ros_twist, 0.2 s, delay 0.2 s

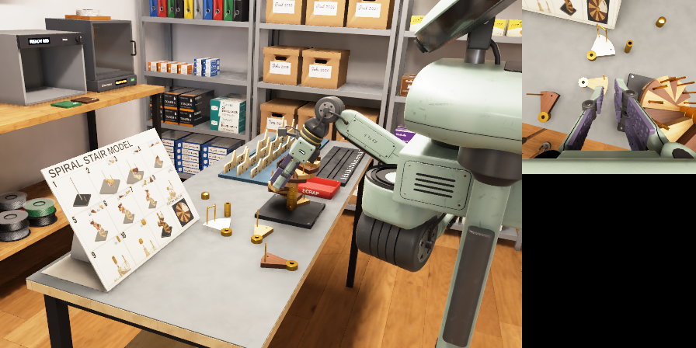R 614 -332 153, 47 17 -87, 34 -94 0, 18. Base. Camera 112 755 604, 43 -84 -34, -88 -47 4

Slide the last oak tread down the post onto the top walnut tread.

twist: {linear: {x: 0.026, y: 0.020, z: -0.074}, angular: {x: 0.00, y: 0.00, z: 0.16}}
gripper: {position: 0.018}
cmd_vel: {linear: {x: 0.000, y: 0.000}, angular: {z: 0.00}}
